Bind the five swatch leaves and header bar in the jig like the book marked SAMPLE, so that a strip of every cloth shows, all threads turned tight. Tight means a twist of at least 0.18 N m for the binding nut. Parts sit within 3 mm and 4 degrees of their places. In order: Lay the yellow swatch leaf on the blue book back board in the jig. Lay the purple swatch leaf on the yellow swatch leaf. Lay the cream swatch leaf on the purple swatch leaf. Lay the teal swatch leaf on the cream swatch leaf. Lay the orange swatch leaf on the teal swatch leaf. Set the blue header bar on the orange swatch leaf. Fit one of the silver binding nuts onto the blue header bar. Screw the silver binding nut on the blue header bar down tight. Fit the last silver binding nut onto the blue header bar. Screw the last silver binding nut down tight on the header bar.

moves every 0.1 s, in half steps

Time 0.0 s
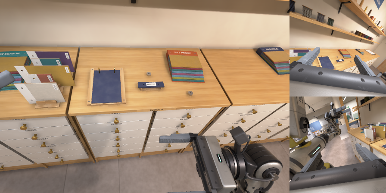C552 R518587274400508497498513599110e577645239 L433555307545507589589486456110e361606268

hold
R500494500 L500494500
R500480500e500480502 L500480500e500480498
R500464500e500464500 L500464500e500464500
R500454500e500454500 L500452500e498452499
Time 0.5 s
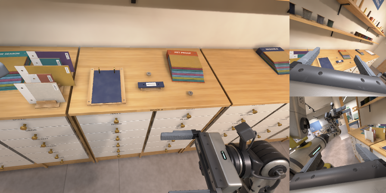C552 R518581274400508497498513599110e578641239 L433550308545507589589486456110e361601267

R500454500e500454502 L502452500e497450497
R500460500e500458498 L500460500e500460502
R500474500e499472494 L500476500e506480509
hold
hold
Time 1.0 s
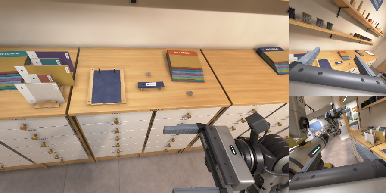C552 R518575274400508497498513599110e578632239 L433543307545507589589486456110e361593268

hold
hold
hold
B501500502
B504500509
B508500521
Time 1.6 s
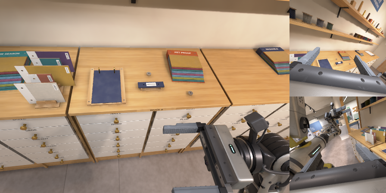C552 R518574275400508496497513599110e577632240 L432543307544507589589486457110e361593267

L498500500 B512500533
B516501543
R498500500 B520501553
B523501562
B526501569
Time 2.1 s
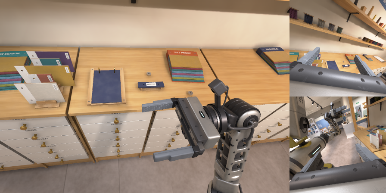C552 R507574290403508479480513597110e571632266 L417543307529507596595486472110e354593256

L498500500 B528502573
R498500500 B529502577
B529503579
B529503579
B529502577
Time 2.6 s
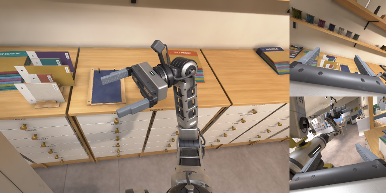C552 R483574310413508452453513587110e552632306 L391543302501507600599486500110e346594235

B528501574
B526501569
B523502562
B519502553
B516501543
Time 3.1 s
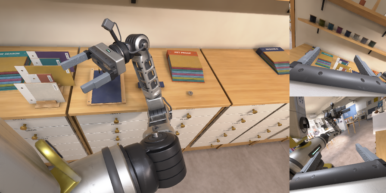C552 R458574322427508432433513573110e526632334 L372543291476507597596486525110e344594215

B512500533
R502500501 L502500501 B508500522
L502500501 B504500510
R502500500
hold
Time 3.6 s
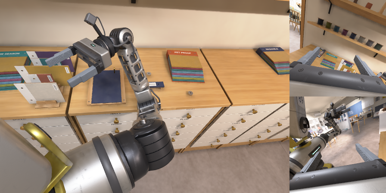C552 R451574324432508427428513568110e518632341 L367543288469507595594486531110e344593209

R502500500
hold
hold
hold
R493510514503504497495
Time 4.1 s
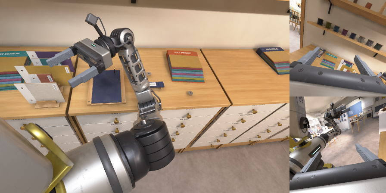C552 R451575324432508427429513569110e518632341 L367543288469507595594486531110e345593209

R486524533506510492483
R475540556511518485500
R468554576515524480486
R462566592519528477500
R457570600521530476486
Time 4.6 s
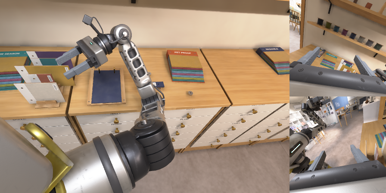C552 R443588343422528444446514583066e522628344 L367543288469507595594486531110e345593209

R458572604522530474500
R458572604522532474486
R458572604522532474500e487480516
R460570603522532474488e481482513
R465566596521530476500
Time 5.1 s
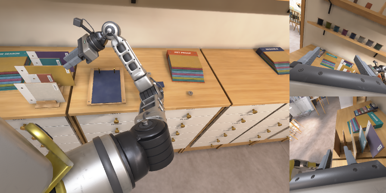C552 R433607371421555474473506596039e520622348 L367543288469507595594486531110e345593209

R468558587517526479496
R477542564513520484500
R485524539508512490500
R492512518505506495500
R496504509504504499500
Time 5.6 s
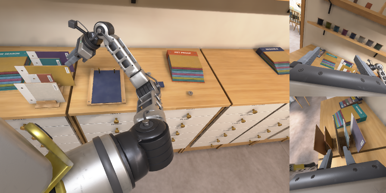C552 R429615383425565489486500599035e516619350 L367543288469507595594486531110e345593209

hold
hold
hold
R485512498
R470524495
R459536492
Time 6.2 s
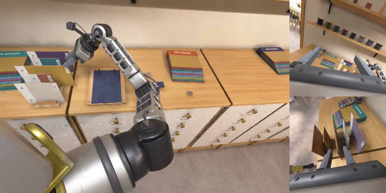C552 R426618383425565490487500599035e515620350 L367543288469507595594486531110e345593209

R454538491
R463534493
R474522496500502500465
R487510499
hold
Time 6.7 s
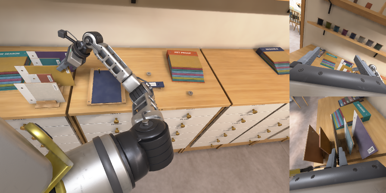C552 R417625381425565490487500599009e510622348 L367543288469507595594486531110e345593209

hold
R502496501
R505480503
R513458503
R533434506495506505500e515486509
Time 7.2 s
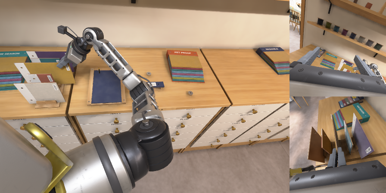C552 R419621381425566490487501599004e510620350 L367543288469507595594486531110e345593209

R554424509486514512500
R577434511473524517500
R592450514466530521500
R597458516463532524500
R595462515461534524500e569526470
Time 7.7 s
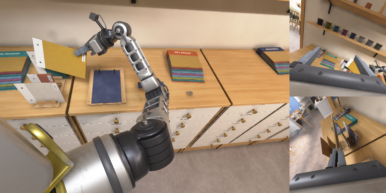C552 R442604385413549495510527596004e526622347 L367543288470507595594486531110e345593209

R587470511461534524500e563530463
R580480506463532524500e559530458
R571492503462532522500e554534451
R562504499462534522500e545540443
R550516493463534524500
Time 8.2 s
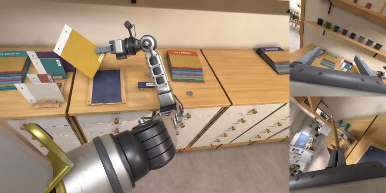C552 R462601386405529511527562574004e541631335 L367543288470507595594486531110e345593209

R540526488463534524500
R533538483461532524500
R528544480463532524500
R526548481463532524500
R526548481462534522500
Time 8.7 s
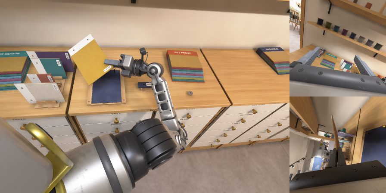C552 R470612381407515533528588538004e545645312 L367543288470507595594486531110e345593209

R528550479462534522500e483542401
R528548479463534524500
R528550480463532524500
R528550480463532524500
R526548479465532523500
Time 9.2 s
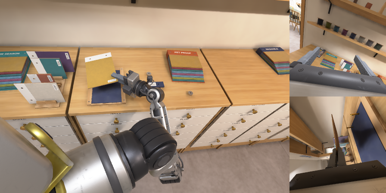C552 R478625376418511556513599498004e539653286 L367543288469507595594486531110e345593209

R522546482468528521500
R515540488479518514500
R509534494487510507500
R503522497
R502510500
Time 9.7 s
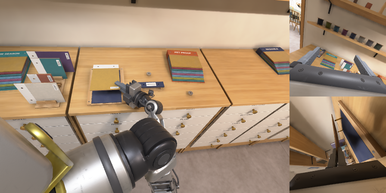C552 R481634373425513565502598483004e533654272 L367543288469507595594486531110e345593209

R500502500500500500500
hold
hold
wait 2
R500500500
R500504500500502502500
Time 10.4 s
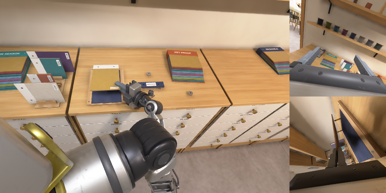C552 R481634373425513565502598482004e533654272 L367543288469507595594486531110e345593209

R500506500
R500508500
R500510500
R500512500
R500512500
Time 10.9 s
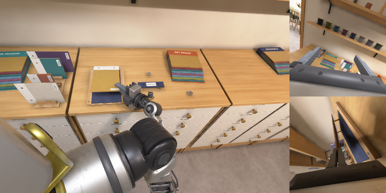C552 R481637373425513565502598482004e532654270 L367543288469507595594486531110e345593209

R500512500498500499500
R498512500496500499500
R498512500496500499500
R500512502496500501500
R500512502496500501500
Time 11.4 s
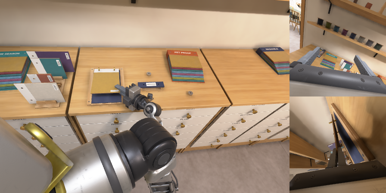C552 R481640373425516565502598479004e532654270 L367543288469507595594486531110e345593209

R500510502
R500506500
R500502500500500500500
hold
hold
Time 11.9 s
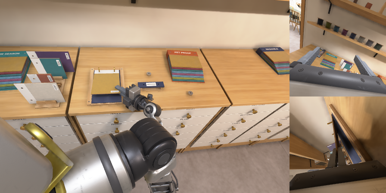C552 R481642374425517564502597478004e532654270 L367543288469507595594486531110e345593209

R500498500500500500540
R500498500500500500540
R500500500500500500530
hold
R503502497
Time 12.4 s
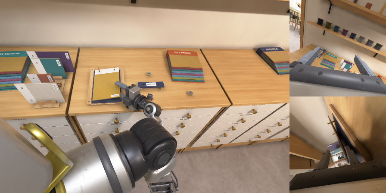C552 R481641374425517564503597478048e532654270 L367543288469507595594486531110e345593209

R515500486
R527498477
R537498468
R537490468502498500500
R521462478505494497500
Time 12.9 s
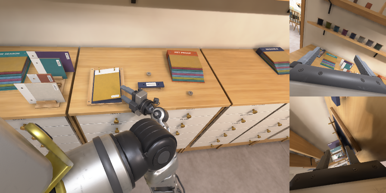C552 R488641367425517564503598478048e536651263 L367543288469507595594486531110e345593209

R500438492515488492497
R476440504525478485500
R462454512534470481500
R454460516538468480500
R454462514540466479497
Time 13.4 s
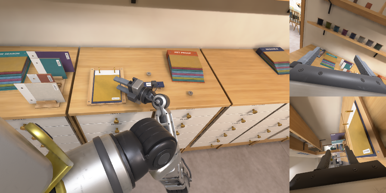C552 R480626369414513549520598508042e544651277 L367543288469507595594486531110e345593209

R454464514540466479500
R456464513540466479500
R456464513540466479500
R458464513538468480496
R458466515538468478500
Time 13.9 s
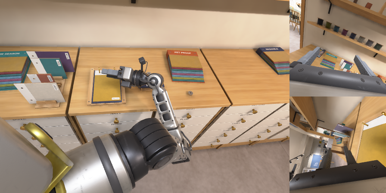C552 R469616372405518526529582550038e548647302 L367543288469507595594486531110e345593209

R456466515540468477500
R455470520540466479500e483462595
R455474524538466480500e474460593
R448480532538468480500e464456592
R444488539540468479497e452452589
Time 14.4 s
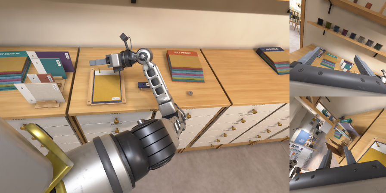C552 R456610379405532505521552583038e544636328 L367543288469507595594486531110e345593209

R439496551540468479500e437450584
R432502559540468479500e423448579
R427510568540468479500e410444575
R424516575538468480500e401436567
R423520579536470480500e396428555
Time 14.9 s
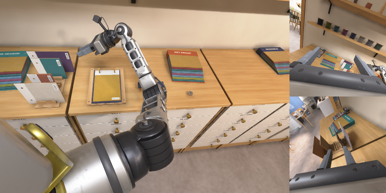C552 R437612397414550491499517599035e523621348 L367543288469507595594486531110e345593209

R428522574534472481500
R447518553526480487500
R467510533516490492500
R484506519509496496500
R492502508
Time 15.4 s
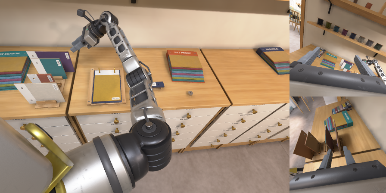C552 R427615407421560489486500599035e506607355 L367543288469507595594486531110e345593209

hold
R498500500
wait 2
R496502501
R485512498
R472522495
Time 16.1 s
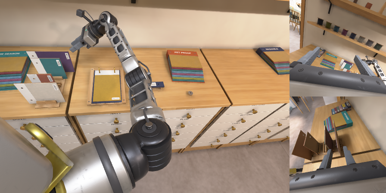C552 R426616408421560489487500599035e504607355 L367543288469507595594486531110e345593209

R459534492
R453538493
R459530494
R474518496500500500465
R489510499
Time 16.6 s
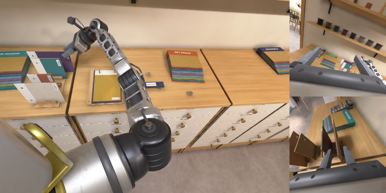C552 R416624406421560489487500599034e498608354 L367543288469507595594486531110e345593209

hold
hold
R500496500
R504480501
R511458501
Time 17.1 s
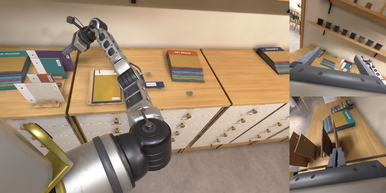C552 R416622406421560489487500599004e498608354 L367543288469507595594486531110e345593209

R524438504493506506500
R534432506484514510500
R541446508473524517500
R543464508467530523500e543542491
R546476509463534524500
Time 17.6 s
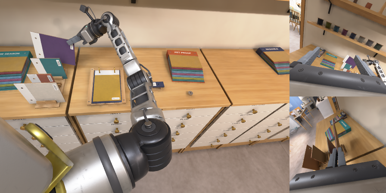C552 R426608408412547494504520598004e506610354 L367543288470507595594486531110e345593209

R545478507461534524500
R546484503461534524500
R548492496463534524500
R551500489463534524500
R553508480463532524500
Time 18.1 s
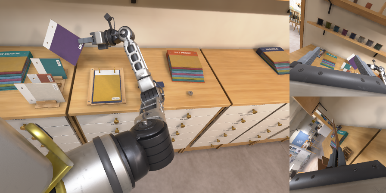C552 R439606407404527511525555579004e521624347 L367543288470507595594486531110e345593209

R553516474461532524500
R555524465461532524500e554564428
R557530458463532524500e553564416
R558536454463534524500e553560408
R558538452463534524500e547554401
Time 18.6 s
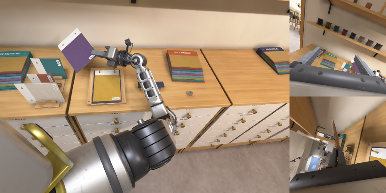C552 R454613396407513535529584546004e536641326 L367543288470507595594486531110e345593209

R560538452463532524500e535546396
R560540454460532523500e526540390
R560542454460532523500
R560542452463534524500
R560544452463534524500
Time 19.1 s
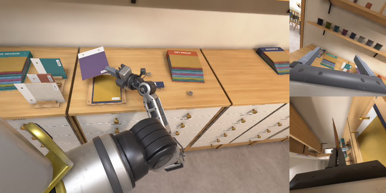C552 R471624383419510558517598506004e542651297 L367543288469507595594486531110e345593209

R558542454465532523500
R552540460468528521500
R534538473477518514500
R517534485487510507500
R507522496495504503500
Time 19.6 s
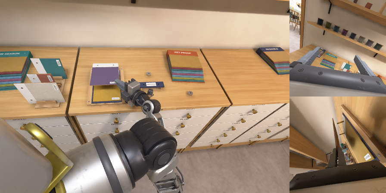C552 R481633376430513570502599483004e538653273 L367543288469507595594486531110e345593209

R502512500
R500504500
R500500500500500500500
hold
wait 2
R500502500
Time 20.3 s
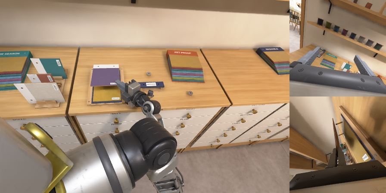C552 R481634376430514570502599483004e538653273 L367543288469507595594486531110e345593209

R500506500
R501510498
R501510498
R500510500
R500510500
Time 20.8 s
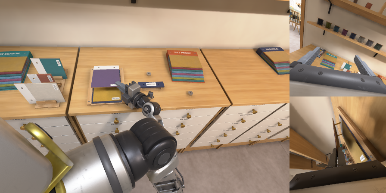C552 R481636375430514570502599483004e538653271 L367543288469507595594486531110e345593209

R500512500498500500500
R500512500496500501500
R499512502
R499512502498500500500
R500512502498500500500
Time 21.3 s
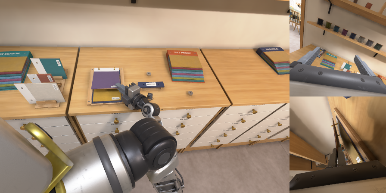C552 R481640376430515570502598481004e537653271 L367543288469507595594486531110e345593209

R500512500498500499500
R500510500498500499500
hold
hold
hold
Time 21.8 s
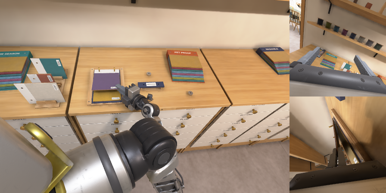C552 R481642376430517569502598479004e537653271 L367543288469507595594486531110e345593209

R500500500500500500538
hold
hold
hold
R507498494
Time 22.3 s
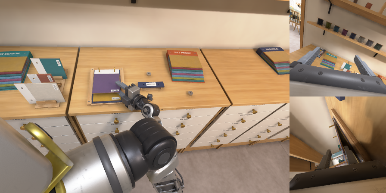C552 R481642376430516569502598479042e537653271 L367543288469507595594486531110e345593209

R518498483
R528492472
R533480467
R517466471505494497500
R487454481518484489500
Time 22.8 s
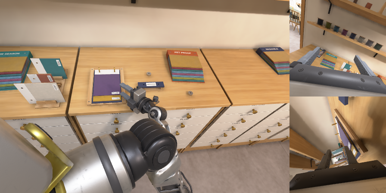C552 R487636369428516568505598482042e543649264 L367543288469507595594486531110e345593209

R462454489529474482500
R450468490532466479500
R448476489535464477497
R448480489535464477500
R448482489535464477500
